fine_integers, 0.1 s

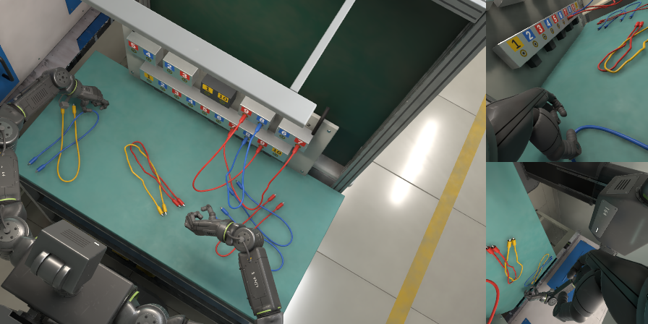R 409 -145 261, 59 73 -35, -81 54 -23, 14, tips 14 21 91, 14 58 92, 6 36 63, -8 34 56, -18 34 49. L 594 369 36, -15 -15 -98, -72 70 0, 14, tips 14 -21 90, 14 -58 91, 6 -37 62, -8 -34 55, -18 -33 50. Base. Camera 16 -312 1710, 38 8 -92, 49 -86 13
40899,-14512,26094,-10572,16469,4283,1361,1390,2092,9082,1410,5788,9167,552,3638,6278,-836,3393,5594,-1836,3356,4930,59360,36877,3597,11412,-27109,1217,1385,1439,-2091,9016,1414,-5802,9132,552,-3670,6198,-842,-3372,5544,-1768,-3265,4979,0,0,0

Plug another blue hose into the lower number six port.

38864,-11143,25562,-9432,18132,5990,1382,1393,2098,9082,1402,5830,9174,553,3640,6288,-839,3394,5579,-1792,3371,4865,59745,37044,3192,11428,-27122,1164,1386,1443,-2089,9010,1407,-5797,9135,553,-3671,6208,-843,-3372,5551,-1713,-3271,4903,14,1,4
